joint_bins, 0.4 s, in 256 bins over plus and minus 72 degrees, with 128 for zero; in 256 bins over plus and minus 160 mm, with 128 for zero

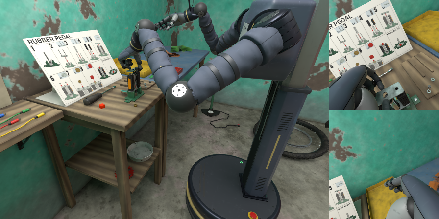R joints 27 52 0 139 35 -90 103, 511 -286 1089, 65 50 -57, 64 -76 7, 96, tips 15 -12 123, 21 106 124, 4 106 125, -13 107 122, -28 104 102. L joints 52 27 -42 105 46 -86 42, 572 72 929, -6 -23 -97, -97 24 0, 12, tips 18 -28 107, 18 -64 108, 6 -45 63, -10 -43 56, -22 -42 51. Torso joints 632. Base. Camera 271 870 1190, 16 -86 -48, -98 -20 3

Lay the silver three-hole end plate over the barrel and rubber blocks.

128 128 128 128 128 128 128 255 128 128 128 128 128 128 128 128 128 128 128 128 128 128 128 128 128 129 127 130 127 128 0 128 128 128 128 128 128 128 128 128 128 128 128 128 128 128 128 128 128 128
